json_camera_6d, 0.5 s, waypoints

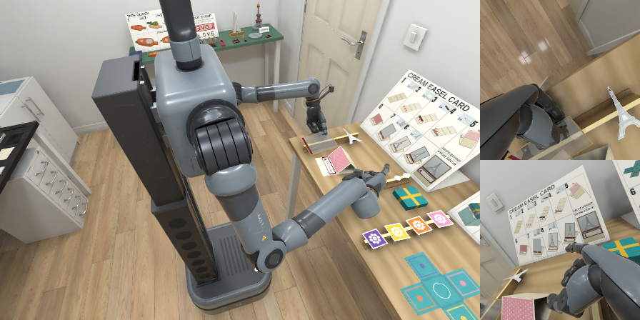R 464 44 905, -7 -31 95, 99 -15 3, 57, tips 19 28 124, 32 134 105, 6 67 124, -15 76 109. L 390 -126 1106, 37 89 -27, 10 -33 -94, 0, tips 17 -40 123, 24 -54 124, 6 -54 124, -13 -41 61. Base. Camera 778, -8 -69 -72
{"right": {"position": [0.464, 0.044, 0.905], "rotation": [-0.130, -0.939, -0.317, 0.989, -0.147, 0.030], "gripper": 0.057, "thumb": [0.019, 0.028, 0.124], "index": [0.032, 0.134, 0.105], "middle": [0.006, 0.067, 0.124], "ring": [-0.015, 0.076, 0.109]}, "left": {"position": [0.390, -0.126, 1.106], "rotation": [0.925, -0.321, 0.205, 0.095, -0.327, -0.940], "gripper": 0.000, "thumb": [0.017, -0.040, 0.123], "index": [0.024, -0.054, 0.124], "middle": [0.006, -0.054, 0.124], "ring": [-0.013, -0.041, 0.061]}, "base": [0.000, 0.000, 0.000]}

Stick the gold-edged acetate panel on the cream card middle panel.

{"right": {"position": [0.464, 0.044, 0.905], "rotation": [-0.131, -0.939, -0.317, 0.989, -0.148, 0.029], "gripper": 0.057, "thumb": [0.019, 0.027, 0.124], "index": [0.032, 0.134, 0.105], "middle": [0.006, 0.067, 0.125], "ring": [-0.015, 0.079, 0.112]}, "left": {"position": [0.388, -0.143, 1.089], "rotation": [0.916, -0.378, 0.136, -0.058, -0.458, -0.887], "gripper": 0.000, "thumb": [0.017, -0.043, 0.122], "index": [0.024, -0.053, 0.124], "middle": [0.006, -0.052, 0.123], "ring": [-0.013, -0.042, 0.060]}, "base": [0.000, 0.000, 0.000]}
